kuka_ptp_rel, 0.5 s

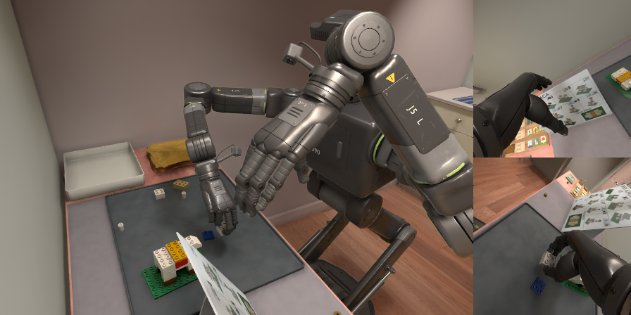R joints 101 36 -99 105 106 -48 -26, 441 -24 75, 0 0 -100, 3 100 0, 26, tips 15 26 124, 23 67 125, 6 67 125, -10 40 58, -21 40 53. L joints 111 42 -51 90 71 -111 38, 524 258 397, 0 0 -100, -100 0 0, 96, tips 15 12 123, 21 -106 124, 4 -106 125, -13 -107 122, -28 -104 102. Torso joints 205. Base. Camera 782 545 656, -48 -73 -48, -84 54 2

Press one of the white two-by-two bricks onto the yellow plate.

R: PTP_REL {A1 0.93, A2 -11.95, A3 6.51, A4 -29.20, A5 11.05, A6 -13.48, A7 -16.90}
R: GRIP(11.3)
R: SET_ring({ring_x -0.8, ring_y 1.1, ring_z -1.0})
R: SET_little({little_x -0.6, little_y 1.5, little_z -1.7})
